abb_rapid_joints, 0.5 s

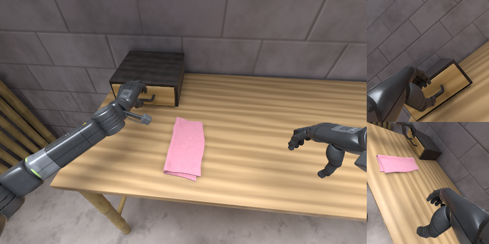R joints 69 85 -61 133 78 -60 22, 377 -280 163, 0 0 -100, 88 47 0, 73, tips 15 3 124, 21 90 125, 4 91 125, -12 91 122, -27 91 109. L joints 43 44 -48 100 -5 -40 63, 640 225 115, 66 -4 -75, -74 8 -66, 33, tips 15 -23 124, 21 -71 126, 4 -71 126, -12 -71 121, -27 -73 109. Torso joints 267. Base. Head 6 43. Camera 104 7 557, 68 7 -73, 10 -100 -1
T_ROB_R: MoveAbsJ [68.8,85.4,-61.2,132.8,78.4,-59.7,21.7], vmax, fine, tool0;
T_ROB_R: g_MoveTo 72.5;
T_ROB_R: Set_thumb [14.9,3.0,124.2];
T_ROB_R: Set_index [21.1,90.3,125.3];
T_ROB_R: Set_middle [3.9,90.8,125.0];
T_ROB_R: Set_ring [-12.2,90.9,121.6];
T_ROB_R: Set_little [-26.9,90.6,108.7];
T_ROB_L: MoveAbsJ [43.1,44.1,-47.7,100.1,-5.4,-40.1,62.6], vmax, fine, tool0;
T_ROB_L: g_MoveTo 32.9;
T_ROB_L: Set_thumb [15.2,-22.9,124.3];
T_ROB_L: Set_index [20.9,-70.9,125.5];
T_ROB_L: Set_middle [3.9,-70.7,125.6];
T_ROB_L: Set_ring [-12.1,-71.1,121.5];
T_ROB_L: Set_little [-27.3,-73.3,109.3];
Set_torso [266.7];
Set_base [0.0,0.0,0.0];
Set_head [5.6,43.0];

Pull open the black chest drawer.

T_ROB_R: MoveAbsJ [68.9,85.4,-61.1,132.9,78.5,-59.8,21.7], vmax, fine, tool0;
T_ROB_R: g_MoveTo 72.7;
T_ROB_R: Set_thumb [15.0,3.9,124.2];
T_ROB_R: Set_index [21.0,91.1,125.2];
T_ROB_R: Set_middle [4.0,91.0,125.0];
T_ROB_R: Set_ring [-12.1,91.8,121.5];
T_ROB_R: Set_little [-27.2,92.6,108.5];
T_ROB_L: MoveAbsJ [40.4,41.3,-45.4,99.3,-12.8,-43.4,67.3], vmax, fine, tool0;
T_ROB_L: Set_thumb [14.6,-22.8,125.1];
T_ROB_L: Set_index [20.9,-71.4,125.8];
T_ROB_L: Set_little [-27.2,-73.1,109.3];
Set_head [5.8,43.0];
